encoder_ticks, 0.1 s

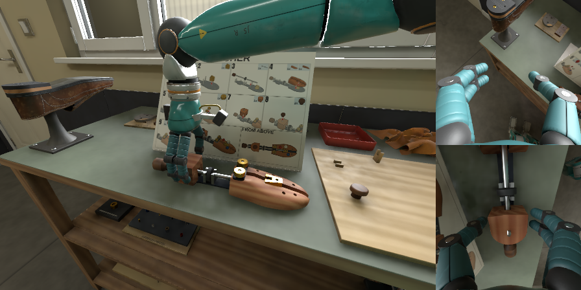R joints 91 23 -76 67 -98 82 87, 520 11 39, -2 0 -100, -91 41 2, 73, tips 0 -46 145, 12 45 146, -12 45 147. L joints 60 87 -31 126 -117 84 -21, 507 349 259, 60 16 -78, 26 -97 0, 69, tips 0 44 145, 12 -43 147, -12 -43 147. Torso joints 459. Base. Head -7 28. Camera 197 -11 254, 88 -11 -46, -12 -99 0
3083,2310,1180,2814,933,2983,3040,73,0,-46,145,12,45,146,-12,45,147,2728,3038,1695,3479,713,3006,1811,69,0,44,145,12,-43,147,-12,-43,147,459,0,0,2048,1969,2361

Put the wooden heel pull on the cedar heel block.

3094,2318,1187,2826,941,2995,3046,74,0,-46,145,12,45,146,-12,45,147,2728,3038,1695,3479,713,3006,1811,70,0,44,145,12,-43,147,-12,-43,147,459,0,0,2048,1970,2361
